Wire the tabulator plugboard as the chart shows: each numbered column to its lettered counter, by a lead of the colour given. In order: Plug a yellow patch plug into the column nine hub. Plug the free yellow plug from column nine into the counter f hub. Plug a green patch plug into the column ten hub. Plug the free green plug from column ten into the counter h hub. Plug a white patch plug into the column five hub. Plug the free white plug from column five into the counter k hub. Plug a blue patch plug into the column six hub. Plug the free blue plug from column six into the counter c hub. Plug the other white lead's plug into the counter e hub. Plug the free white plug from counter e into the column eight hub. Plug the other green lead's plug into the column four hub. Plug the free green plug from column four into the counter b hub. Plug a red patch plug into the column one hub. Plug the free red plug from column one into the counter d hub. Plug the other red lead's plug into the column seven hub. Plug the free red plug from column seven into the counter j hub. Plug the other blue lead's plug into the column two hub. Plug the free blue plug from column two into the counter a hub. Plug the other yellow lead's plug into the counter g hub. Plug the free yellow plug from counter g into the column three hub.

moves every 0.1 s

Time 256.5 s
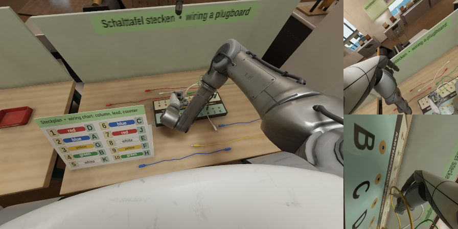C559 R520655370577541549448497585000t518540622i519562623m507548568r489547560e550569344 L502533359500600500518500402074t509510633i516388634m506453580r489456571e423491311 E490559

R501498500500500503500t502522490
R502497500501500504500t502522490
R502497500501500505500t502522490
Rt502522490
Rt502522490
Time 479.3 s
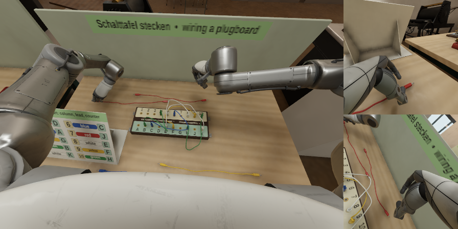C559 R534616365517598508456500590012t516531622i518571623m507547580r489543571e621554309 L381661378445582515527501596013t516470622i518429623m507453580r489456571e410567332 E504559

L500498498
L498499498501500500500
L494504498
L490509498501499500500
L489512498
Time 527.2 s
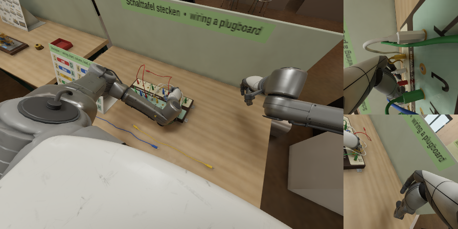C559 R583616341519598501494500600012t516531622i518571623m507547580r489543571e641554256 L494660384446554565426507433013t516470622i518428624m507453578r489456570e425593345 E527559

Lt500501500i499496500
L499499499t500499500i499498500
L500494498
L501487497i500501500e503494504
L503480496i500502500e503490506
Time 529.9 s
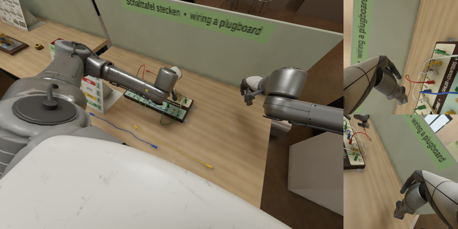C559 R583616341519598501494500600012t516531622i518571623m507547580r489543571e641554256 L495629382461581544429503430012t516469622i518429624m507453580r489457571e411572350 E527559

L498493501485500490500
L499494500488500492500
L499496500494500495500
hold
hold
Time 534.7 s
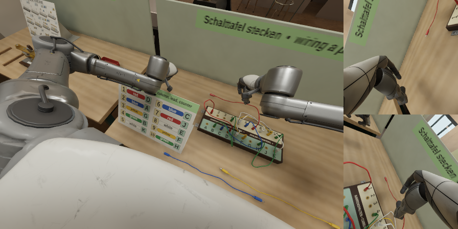C559 R577617345519598502489500599012t516531622i518571623m507547580r489543571e640554263 L487628382467590530432500426012t516470622i518429624m507453580r489457571e399566343 E524559

E397500
E379500
E379500
E397500
E430500
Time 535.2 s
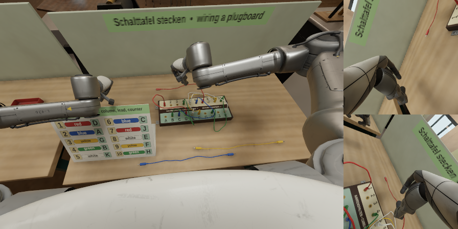C559 R503617370515598512436500577012t516531622i518571623m507547580r489543571e600554335 L408628351456590507484500401012t516470622i518429624m507453580r489457571e354566271 E491559

hold
hold
hold
hold
hold
hold
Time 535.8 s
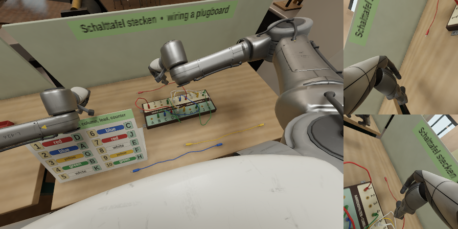C559 R485617369513598514427500568012t516531622i518571623m507547580r489543571e586554347 L393628338456590502497500400012t516470622i518429624m507453580r489457571e351566252 E483559

R500502501496504504500
R498507504492508508500
R494514509490511512500
R489519514489513514500
R480518523489514516500
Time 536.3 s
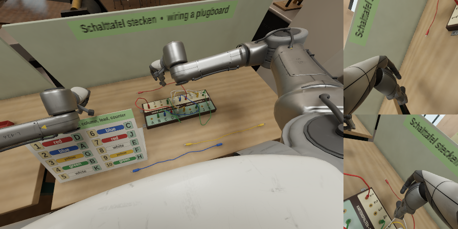C559 R481622372499600498438501578012t516531622i518571623m507547580r489543571e587561346 L393628338456590502497500400012t516470622i518429624m507453580r489457571e351566252 E483559

R470514531489515517500
R464509535490514517500e475524502
R463508536492513516500e470523502
R466518533494512516500e469532498
R471530528495512516500e473542491
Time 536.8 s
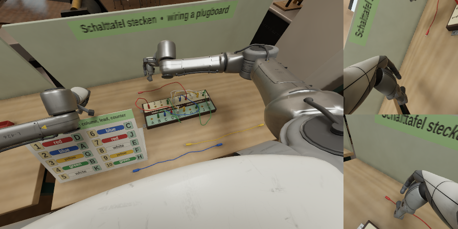C559 R462630390468593484458502591012t516531622i518571623m507547580r489543571e574575346 L393628338456590502497500400012t516470622i518429624m507453580r489457571e351566251 E483559

R481543519496512515500e478549484
R488549512497511514500e482551479
R492549506499509512500
R493543503500507509500
R492535500500504505500
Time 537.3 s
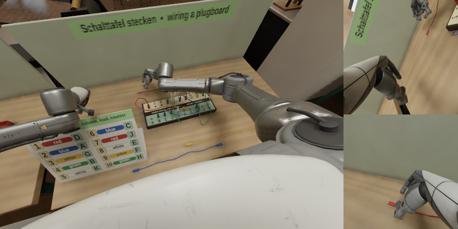C559 R454653397446583485474501597012t516531622i518571623m507547580r489543571e565598336 L393627338456590502497500400012t516470622i518429624m507453580r489457571e351566251 E483559

R493527498
R496515498501501501500
hold
hold
hold
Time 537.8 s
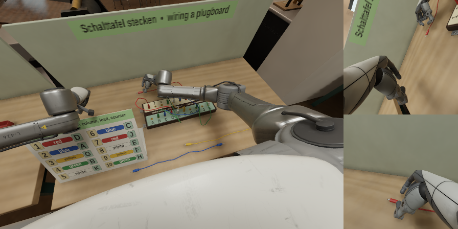C559 R452661396444582486476500597012t516531622i518571623m507547580r489543571e561604333 L393628338456590502497500400012t516470622i518429624m507453580r489457571e351566251 E483559

R495505500
R490512501500499500500
R489515501
R491516501
R494516500
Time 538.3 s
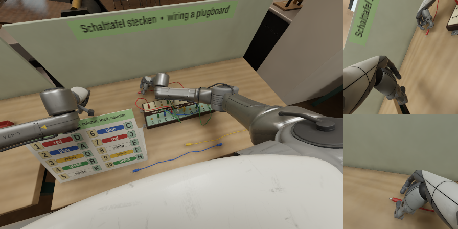C559 R447667397445582485475500597012t516531622i518571623m507547580r489543571e554605331 L393628338456590502497500400012t516470622i518429624m507453580r489457571e351566251 E483559

R496516499
R498512499
R499507499
hold
R502501499
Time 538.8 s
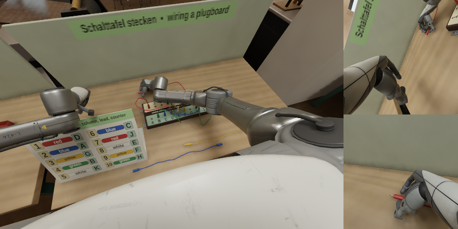C559 R445673397444582485475500597012t516531622i518571623m507547580r489543571e549608330 L393628338456590502497500400012t516470622i518429624m507453580r489457571e351566252 E483559

Rt500501501i500499501
Rt500504501i500496501
hold
R501502499t501505500i501495500
Rt501505500i501495500
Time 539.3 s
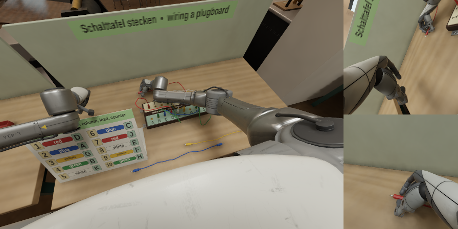C559 R445673398444582486475500597005t517535622i519566624m507547580r489543571e549608330 L393628338456590502497500400012t516470622i518429624m507453580r489457571e351566252 E483559

Rt501505500i501495500
Rt501504500i500495500
Rt500501500i500498499
Rt501506498i501493497m500500498r500501498
Rt501511496i502489494m500500496r500500497
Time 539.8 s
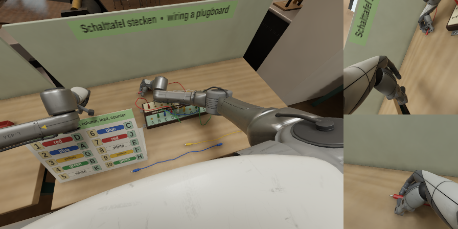C559 R445673398444582486475500597000t518538622i519562623m507547578r489544570e549608329 L393628338456590502497500400012t516470622i518429624m507453580r489457571e351566252 E483559

Rt501513496i502488494r500500497
Rt501513496i502488494m500500497r500500497
Rt501512496m500500497r500500497
Rt501512496m500500497r500500497
Rt501512496m500500497r500501497
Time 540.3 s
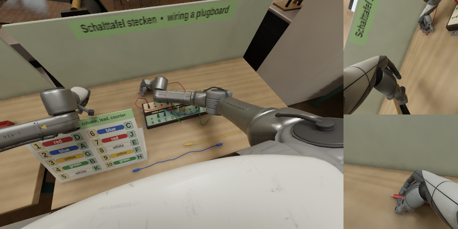C559 R445673397445582486475500597000t518539621i520562623m507547573r489544565e549608329 L393628338456590502497500400012t516470622i518429624m507453580r489457571e351566252 E483559

R501499499t501512496m500500497r500501497
R502492499t501512496m500500497r500501497
R503482499t501512495m500501497e509489509
R506470498501499500500t500508497i501492496r500501498e515484514
R509461497501498498500t500507498i500493497m500501498e520480515
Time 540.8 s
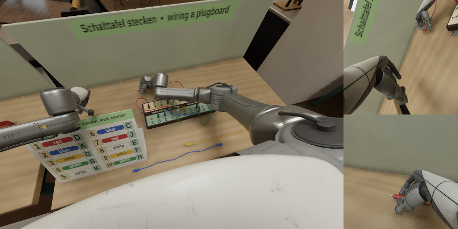C559 R447664397445582486474499597000t518539622i519562623m507548569r489545561e554605332 L393628338456590502497500400012t516470622i518429624m507453580r489457571e351566251 E483559

R511453495502497492500t500508497i501492496m500501499r500502499e520469521
R514446494503495487500t501510497i502491496
R517443492504493483500t501511496i502489495
R521443490505493481500t501512496i502488494
R529448488507492480500t501512496e516445522
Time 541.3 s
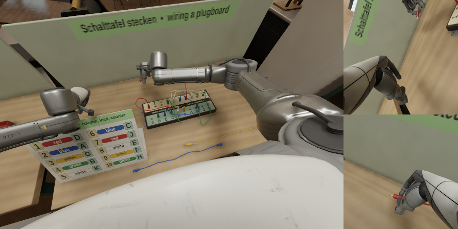C559 R456637393469595490466499594000t518539622i519562623m507549568r489547560e565584344 L393628338456590502497500400012t516470622i518429624m507453580r489457571e351566251 E483559

R538455485507491479500t501513495i503487494
R546464482508492479500t501513495
R550473480508492479500t501513495
R554482480507493480500t501513495
R556489479507493482500t501513495e532474496
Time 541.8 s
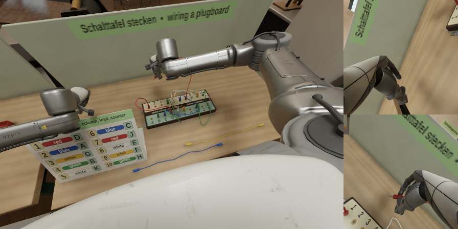C559 R483622385505600504453499588000t518539622i521562624m507549568r489547560e579564348 L393628338456590502497500400012t516470622i518429624m507453580r489457571e351566251 E483559

R556494479507493484500t501513495e533477493
R557498479508494484500t501513495
R558500478508494484500t501513495
R557502478508494484500
R557503478510494483500
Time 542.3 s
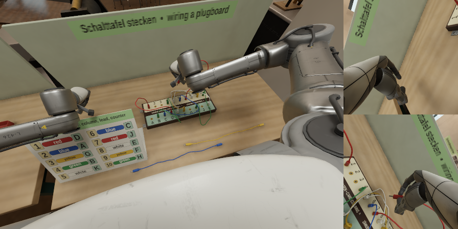C559 R513621374530593522443499582000t518539622i521561624m507549568r489547560e599556341 L393628338456590502496500400012t516470622i518429624m507453580r489457571e351566251 E483559

R557504478512493482500e529494483
R556506478514492480500e527497483
R554509478516491478500e521504484
R546516481518491478500
R536524484518492480500
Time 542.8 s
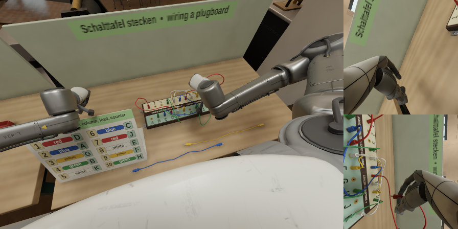C559 R541626365553567553430499572000t518539622i521561624m507549568r489547560e612557332 L393628338456590502497500400012t516470622i518429624m507453580r489457571e350566252 E483559

R525534489512495486500
R515540493
R508538496501499498500t502511496i499490495e494521498
R504530497t502510496i499491495
R501516498t502511496i500490495
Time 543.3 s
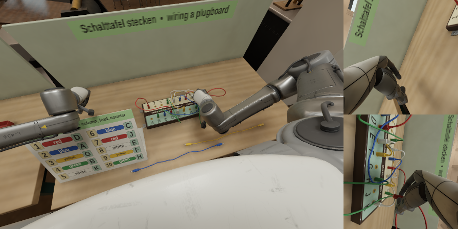C559 R547643363556557559428500569000t518539622i519562624m507549568r489547560e612569329 L393628338456590502497500400012t516470622i518429624m507453580r489457571e350566252 E483559

Rt502510497i502491496
Rt502506498i501495498
Rt502506498
Rt502506498
Rt502506498
hold
R500500499
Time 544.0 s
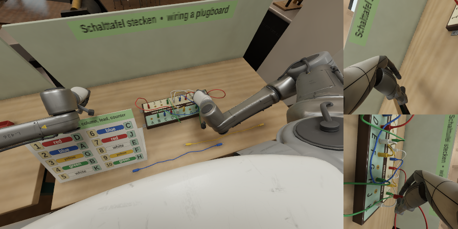C559 R547643363556558559428500569000t518539622i519562624m507549568r489547560e612570329 L393628338456590502497500400012t516470622i518429624m507453580r489457571e350566252 E483559

R501507499501500500500
R501515500502500501500
R501517500502500502500
R500516499502500502500
R500515499e494509501
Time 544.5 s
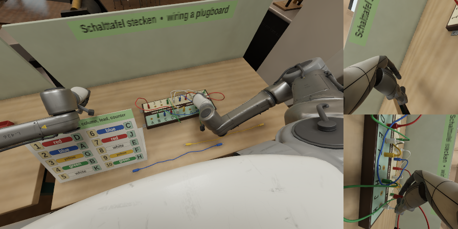C559 R547650363555557561428497569000t518539622i519562624m507549568r489547560e611575328 L393628338456590502497500400012t516470622i518429624m507453580r489457571e350566252 E483559

R500514499501500501500
R500510499
R501507499
R501505499
R500505499
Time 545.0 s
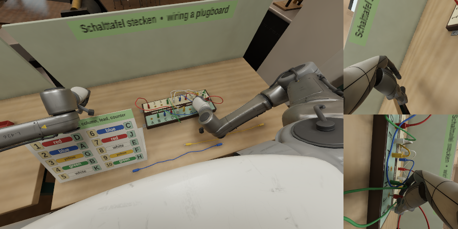C559 R547656363555557561428495569000t518539622i519562624m507549568r489547560e609578327 L393627338456590502497500400012t516470622i518429624m507453580r489457571e350566252 E483559

R500504499t500506498i501493497
R500502499
Rt500507498
Rt501508497i502491496
Rt501510496i502490495
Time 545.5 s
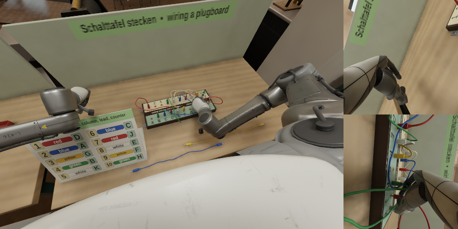C559 R547657363555557561428495569000t518539622i519562624m507549568r489547560e609579328 L393627338456590502497500400012t516470622i518429624m507453580r489457571e351566252 E483559

Rt501511496i502489494
R501501500t501514495i502486493
Rt502521491i504480488r500499500
R501502499t502522491i504479488
R501504499t502522491
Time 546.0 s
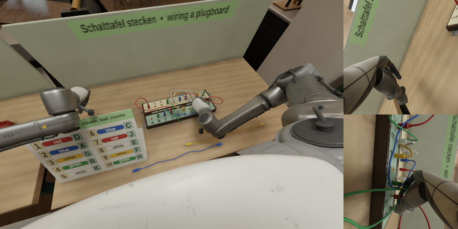C559 R547657364555557561428495569000t518539622i519561623m507549568r489546560e609580328 L393627338456590502497500400012t516470622i518429624m507453580r489457571e350566252 E483559

R501506499t502522490
R501507500t502522490
R501509499t502522490
R501509499t502522490
R502509500t502522490
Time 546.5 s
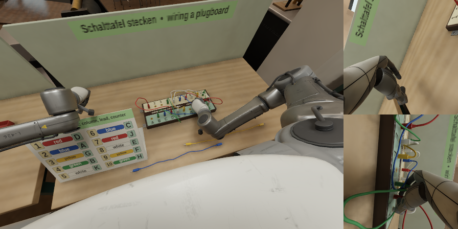C559 R547660364555557561428495569000t518539622i520561623m507549568r489546560e608581328 L393628339456590502497500400012t516470622i518429624m507453580r489457571e351566252 E483559

Rt502522490
Rt502522490
R501503499t502522490
R501500499t502522490e498497503
R501499500t502522490
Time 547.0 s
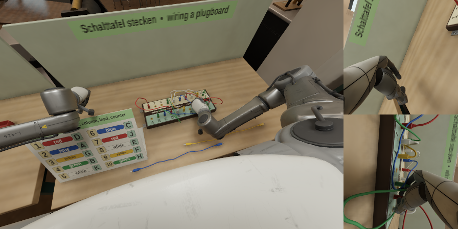C559 R547660364555557561428495569000t518539622i520561623m507549568r489546560e608581328 L393628339456590502497500400012t516470622i518429624m507453580r489457571e351566252 E483559

Rt502522490
R501500499t502522490i503480488
Rt502522490
Rt502522490
Rt501516493i502486492m500499502r500500502
Rt500503498i500498498m500498507r500499506
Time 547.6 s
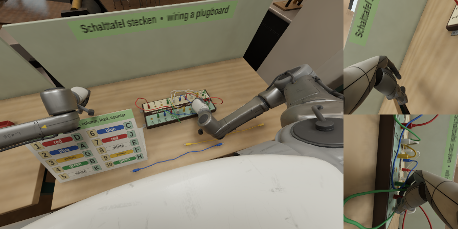C559 R547660364555557561428495569000t518539622i519561623m507548568r489546561e608581328 L393628338456590502497500400012t516470622i518429624m507453580r489457571e351566252 E483559

Rt499493500i499508500m500500509
Rt499491501i499510501m500500506r500497508
Rt498491500i498510501r500499505
Rt499496500i499504501m500500502r500499504
Rt500499500m500500504
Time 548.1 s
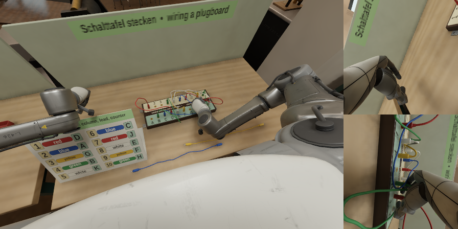C559 R547660363555557561428495569014t516529622i518572624m507547577r489544570e608581327 L393628338456590502497500400012t516470622i518429624m507453580r489457571e350566252 E483559

Rt500501500i500499500
R498495496
R494491493t500499500i500501500
R491486489t499495500i499505500
R488483486t499492500i499508500
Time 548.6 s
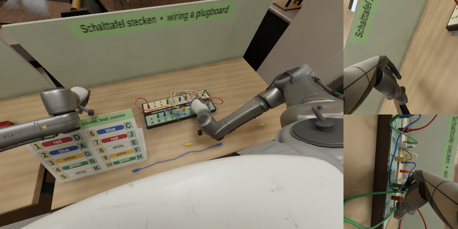C559 R545657361555557561428495569016t516528622i517573624m507547580r489543571e608581328 L393628338456590502497500400012t516470622i518429624m507453580r489457571e350566252 E483559

R487481484t498490501i499510500
R486479484t498490503i499509503
R488477486e491500506
R490476488e492496508
R493475491
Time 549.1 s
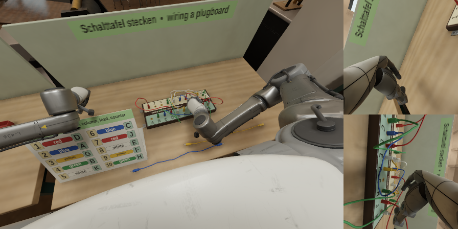C559 R538645354555557561428495569034t514516625i516585627m507547580r489543571e605581330 L393628338456590502497500400012t516470622i518429624m507453580r489457571e351566252 E483559

R495474493
R497477495
R498482497
R499490499
R500496499
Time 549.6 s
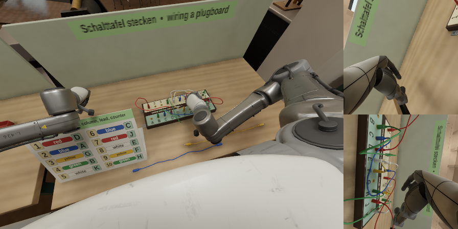C559 R536635352555557561428495569035t514516625i516586627m507547580r489543571e605578331 L393627338456590502497500400012t516470622i518429624m507453580r489457571e351566252 E483559

R501499499
hold
Rt500502499i500499499
R501499499498495502500t501505497i500496497
R502498498496490504500t502508497i501493497e519477496
R504496497494486506500t502510498i502491498
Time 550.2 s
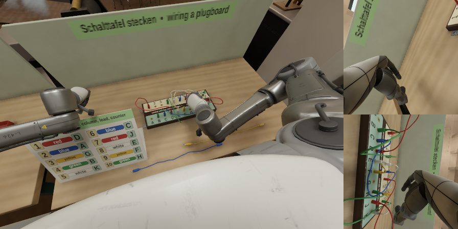C559 R536635351549560563423495564027t515521623i516581624m507547580r489543571e608574330 L393628338456590502497500400012t516470622i518429624m507453580r489457571e351566252 E483559

R505495496492483506500i501494500
R505494496490482506500i501495500
R505493495489481506500t500500501i500499500
R504492495489481506500t499500500i501492498m500500499r500500499
R505492495489481505500i500499500m499500500r500501500
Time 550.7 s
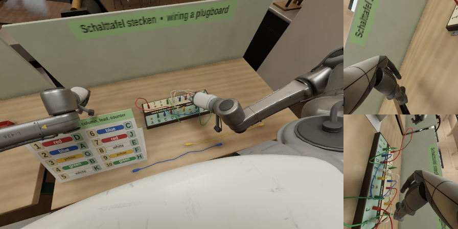C559 R537633350522574563407496537017t516527622i518572623m507547580r489543571e625553320 L393628338456590502497500400012t516470622i518429624m507453580r489457571e350566252 E483559

R505492495489481504500t500502500i500499500r500500501
R505492494488482503500t501508498i501495498m500500498r500500499e516465478
R505492494488481503500t500502500i499500500m501500500r500499500e512467481
R505492493488481502500i499502501m500500501e510473483
R506492491487480500500r500500501
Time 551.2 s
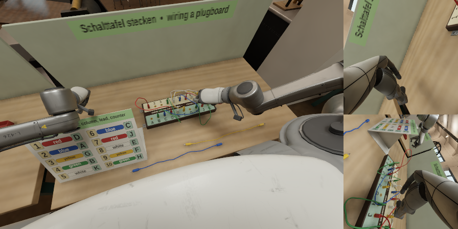C559 R538629346499586551400496505012t516531622i518571623m507547580r489543571e633536309 L393627338456590502497500400012t516470622i518429624m507453580r489457571e350566252 E483559

R506492489486479500500
R507493486485477499500
R508494483485475497500
R509495480485474495500
R510496477485474493500
